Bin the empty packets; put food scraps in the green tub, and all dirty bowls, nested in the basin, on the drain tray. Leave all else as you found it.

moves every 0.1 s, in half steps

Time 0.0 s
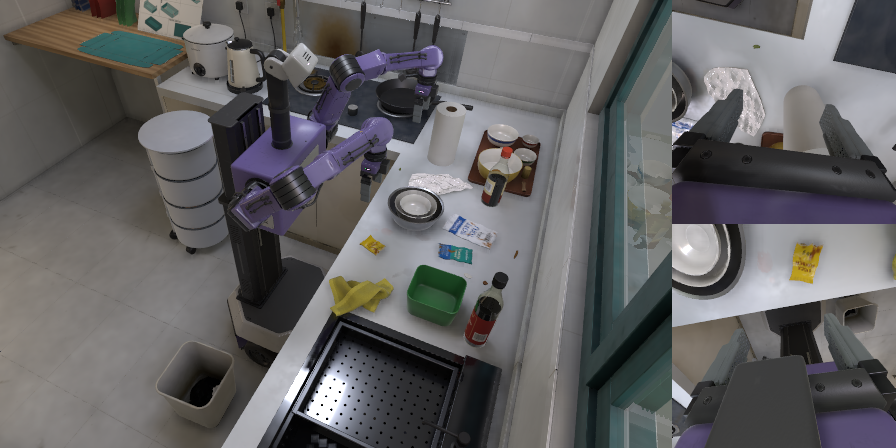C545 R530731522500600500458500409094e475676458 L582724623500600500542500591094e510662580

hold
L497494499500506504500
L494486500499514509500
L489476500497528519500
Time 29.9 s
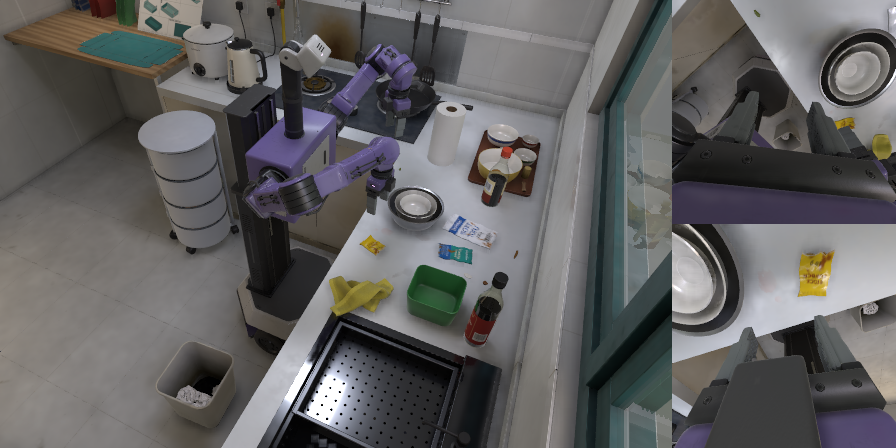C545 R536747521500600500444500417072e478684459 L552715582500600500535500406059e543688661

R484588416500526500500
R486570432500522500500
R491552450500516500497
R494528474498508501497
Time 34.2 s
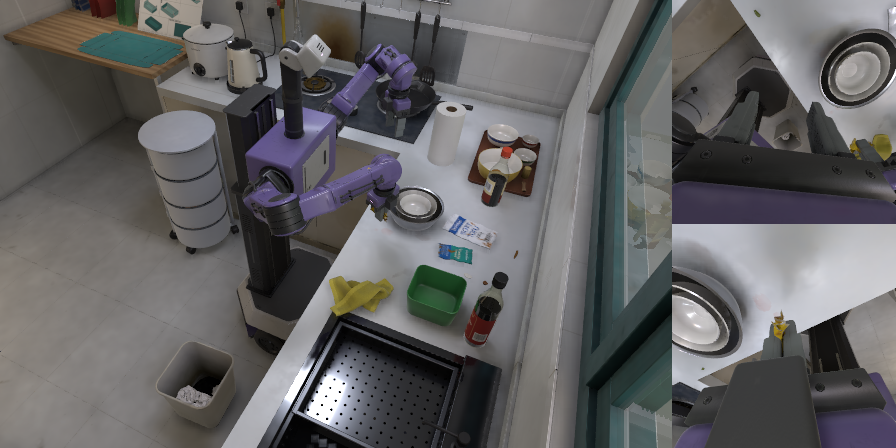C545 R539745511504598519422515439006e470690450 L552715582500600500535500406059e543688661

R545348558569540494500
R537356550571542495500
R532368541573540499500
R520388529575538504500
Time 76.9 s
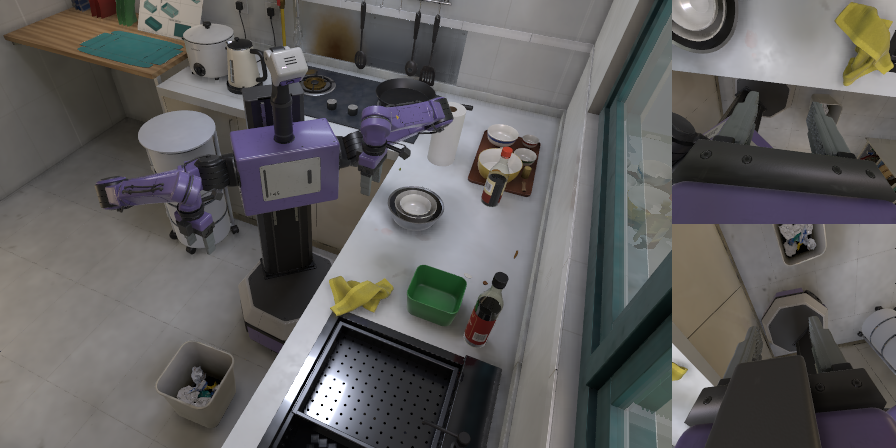C545 R404742471500600500413500549059e337722505 L527715505500600500452500412059e581688565

R502500499500498500500 B500500485
R504500499 L503500503
hold
hold
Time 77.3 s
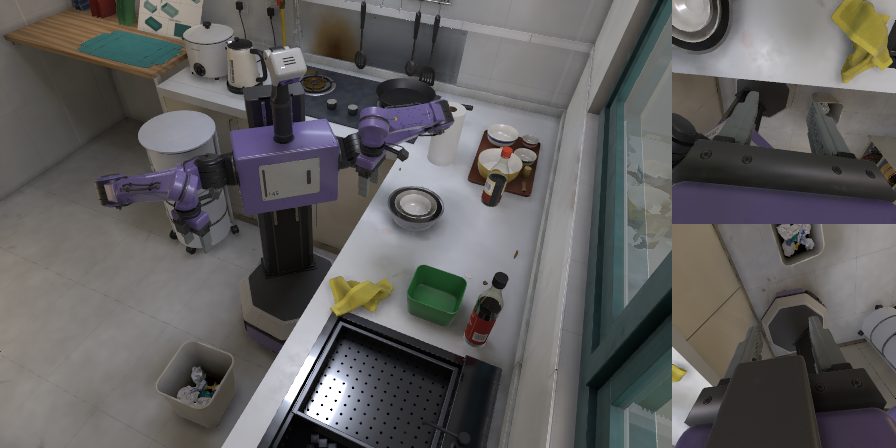C545 R403742471500600500413500550059e336722508 L526715505500600500450500413059e581688562

hold
hold
L522512491500502500500
L548526481500504500500
L584544467500508500500
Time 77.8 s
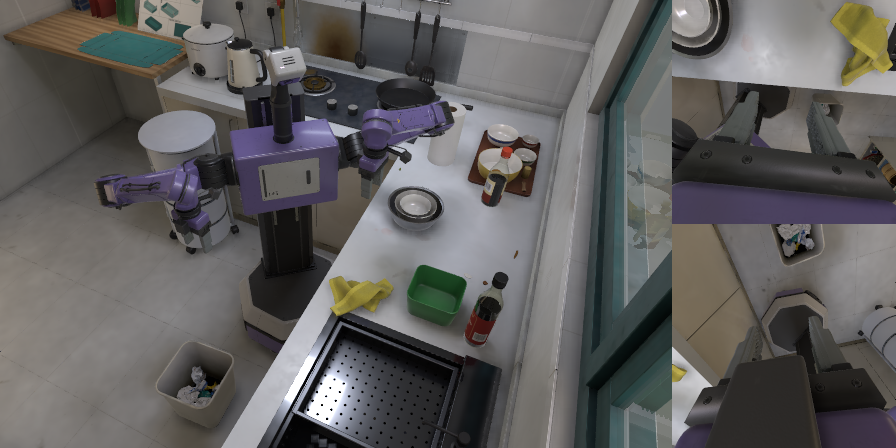C545 R403742471500600500413500550059e336722508 L530717503500600500449500414059e583690562

L607556455500510500496
L622564449500510500500
L627568447500510500496
L627570447499512498500
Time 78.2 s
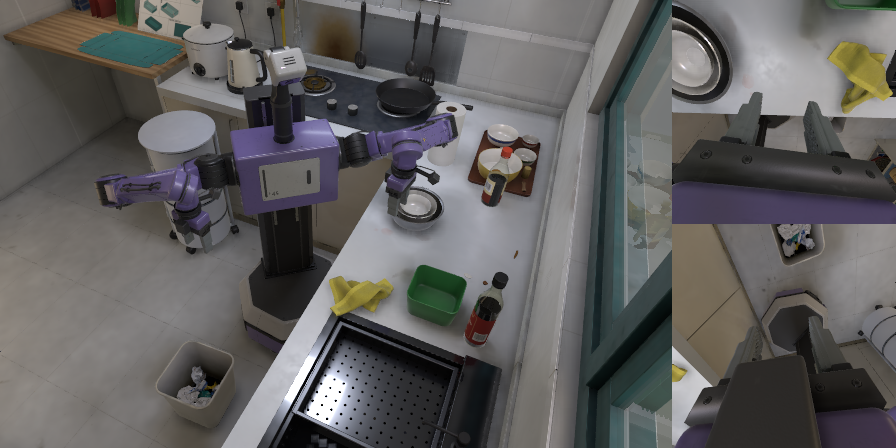C545 R403742471500600500413500550059e336722508 L550728495499600500444500417051e588702564

L630568448499512498495
L630568448499512498500
L629568446499512498496
L629568446499512498500e507540480
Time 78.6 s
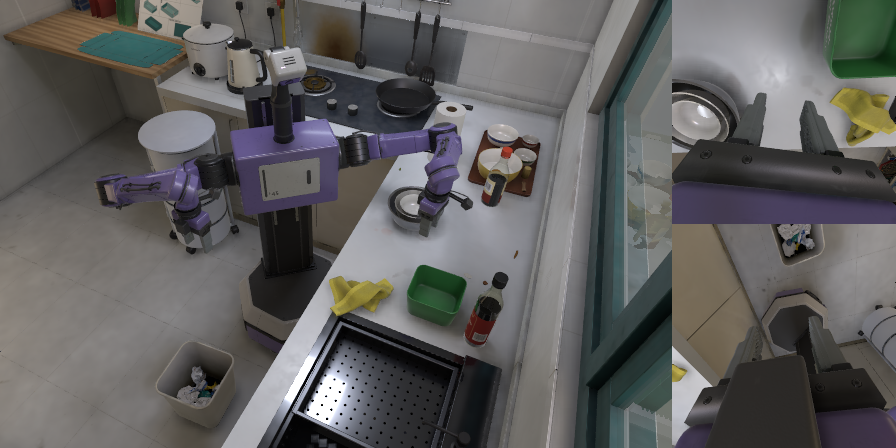C545 R403742471500600500413500550059e336722508 L571739486499600501439500421042e591710563

L629568446497512499500e504532473
L629568446497510499500e500526468
L629568446497512497500e496518458
L627566447499512496500e491518445
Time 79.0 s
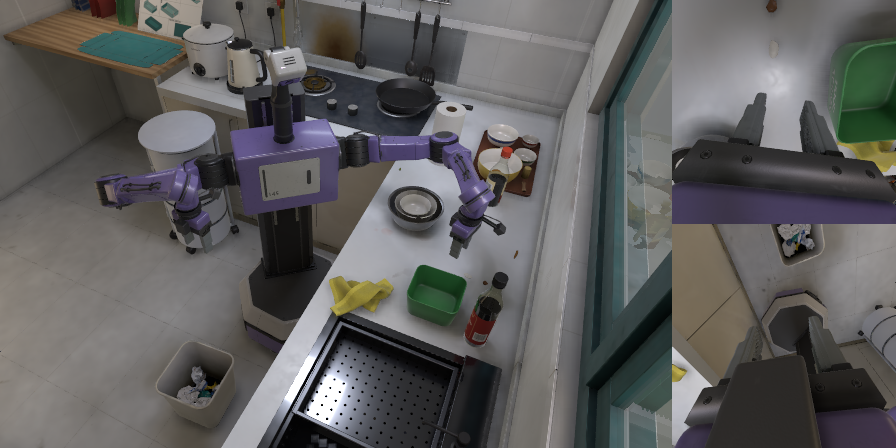C545 R403742471500600500413500550059e336722508 L595752476499600501433500426042e591715557

L622564449499512496500
L599554456497508499500
L573538467497506499500
L540520482
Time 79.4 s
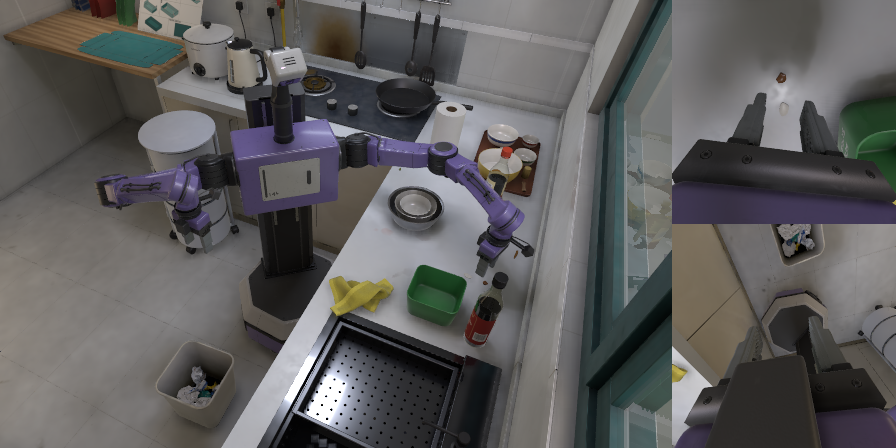C545 R403742471500600500413500550059e336722508 L617764468499600501428500431042e588717546

L518506491
hold
hold
hold
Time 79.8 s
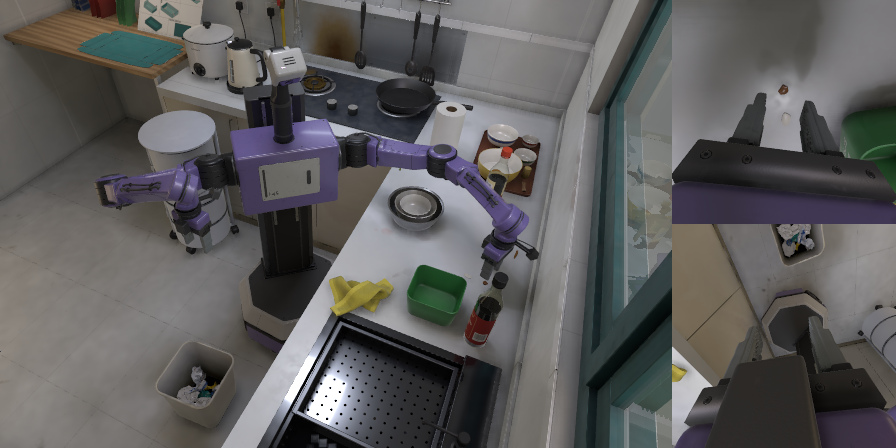C545 R403742471500600500413500550059e336722508 L619765466500600500428500431042e588718544

hold
hold
hold
L499498498
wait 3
L501522502
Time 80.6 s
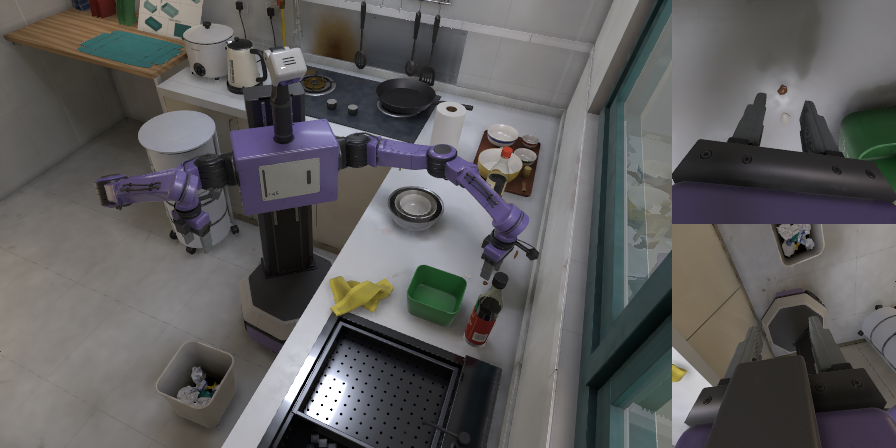C545 R403742471500600500413500550059e336722508 L619764466500600500428500431042e587718544

L503542501
L503556503
L503554501
L501546502
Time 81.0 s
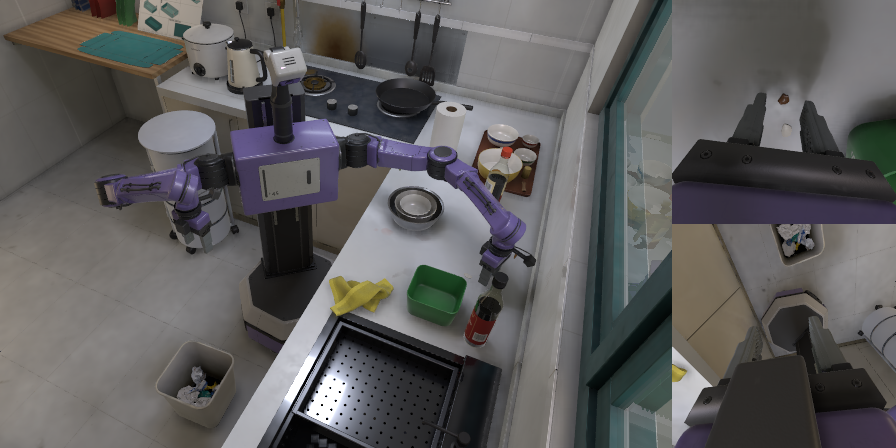C545 R403742471500600500413500550059e336722508 L619773466500600500428500431042e588720544

L500538500
L500524500
hold
hold
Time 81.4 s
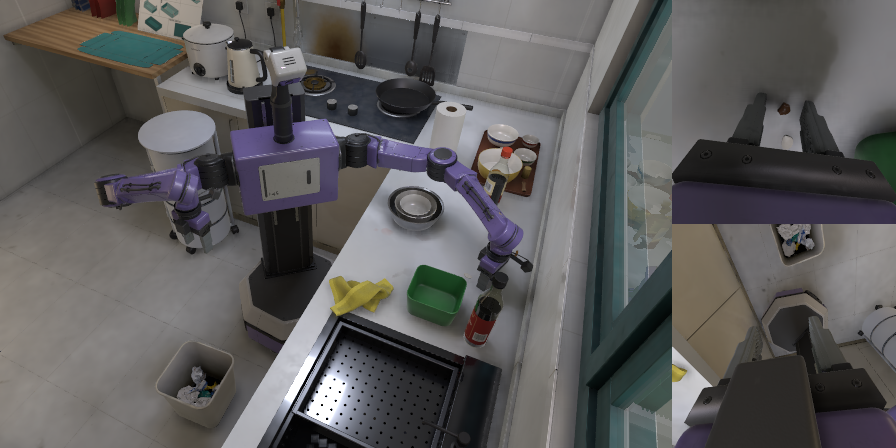C545 R403742471500600500413500550059e336722508 L619778467500600500428500431042e588722544

L500502500500500500467
hold
hold
hold
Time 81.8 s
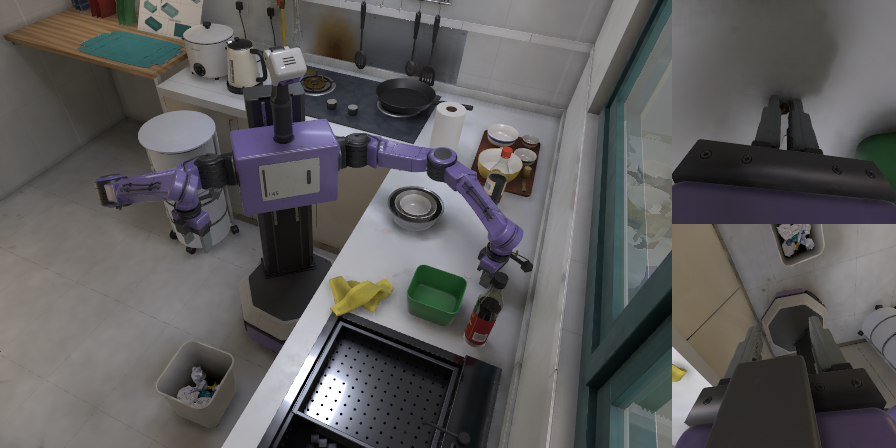C545 R403742471500600500413500550059e336722508 L619778467500600500428500431013e588722544

L500492500500500500495
L500478500500500500495
L500456500
L500438500
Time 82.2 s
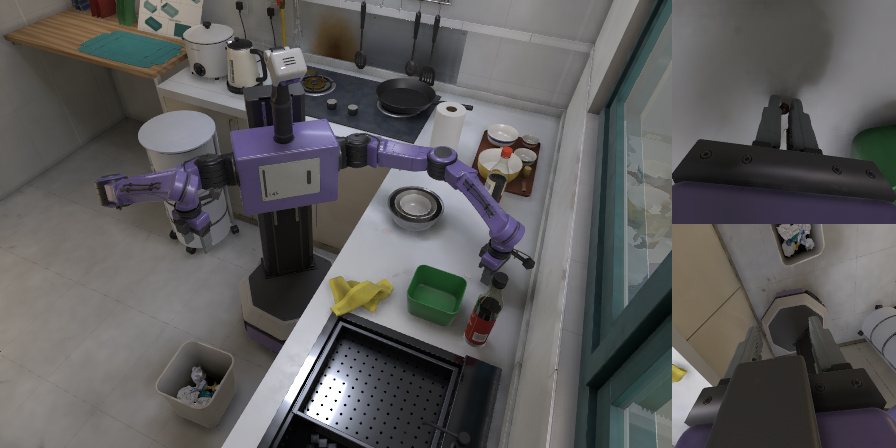C545 R403742471500600500413500550059e336722508 L619773467500600500428500431013e588721545

L500434500e496484495
L500442500
L500462500
L500480500
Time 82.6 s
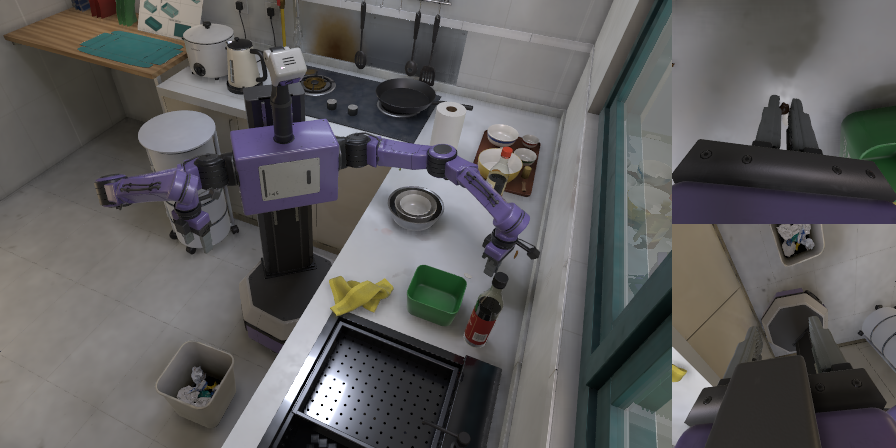C545 R403742471500600500413500550059e336722508 L619764466500600500428500431013e587718544

hold
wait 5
L500502500
hold
hold
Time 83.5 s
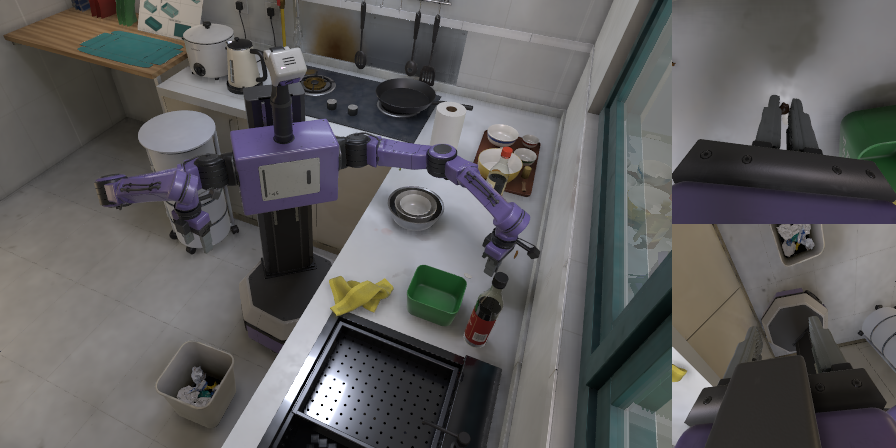C545 R403742471500600500413500550059e336722508 L619763466500600500428500431013e587717544

hold
L483482500502508499500
L460462497504516500500
L431436493506530500500
L409422487507540501500
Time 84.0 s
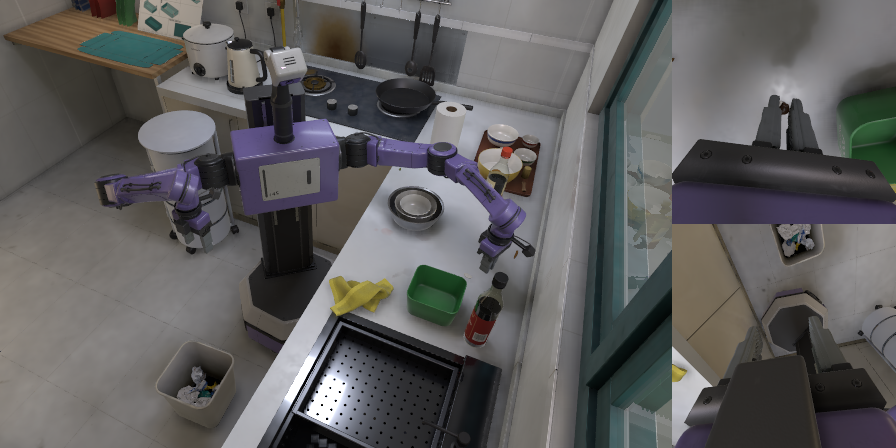C545 R403742471500600500413500550059e336722508 L613758466500600502422502438013e587715544

L390422477502550499500
L380432464495552498500e490478485
L375454447491552499500e484488472
L378476432492550501500
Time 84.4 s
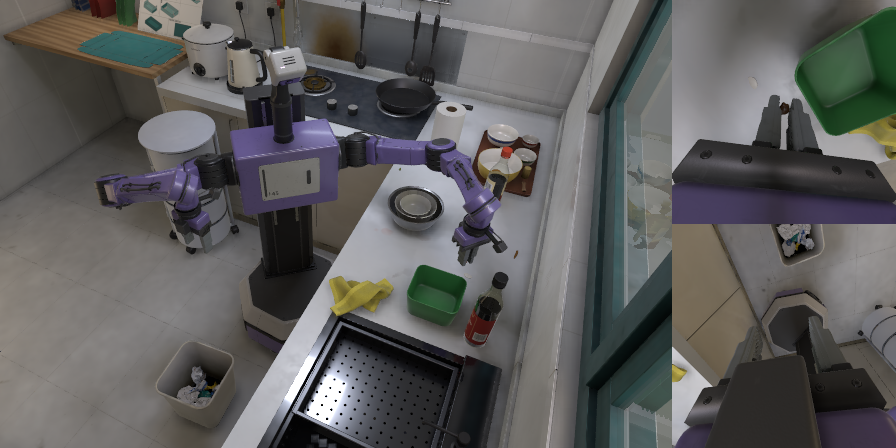C545 R403742471500600500413500550059e336722508 L592745460502600500406502466013e585710541

L390500425497544503500
L409520429501538504500
L444552451503524503500
L475580476
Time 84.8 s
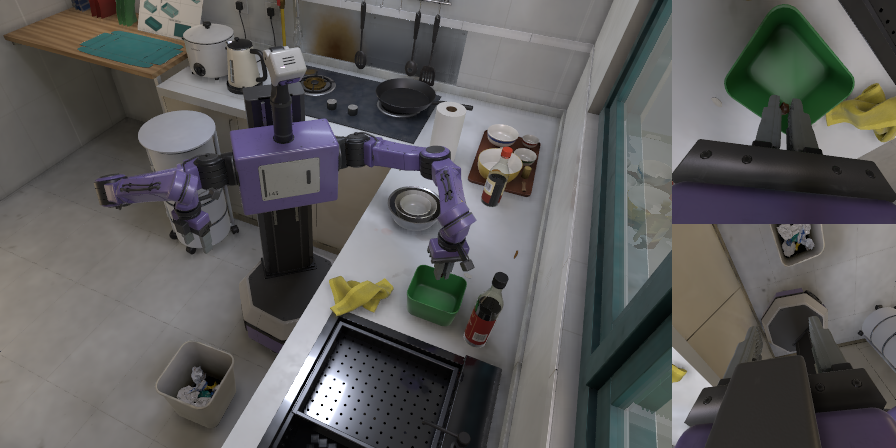C545 R403742471500600500413500550059e336722508 L576747448501600500401501488013e578710530

L496598495e513548506
L503598501e516552507
L503588501e513544510
L500570500
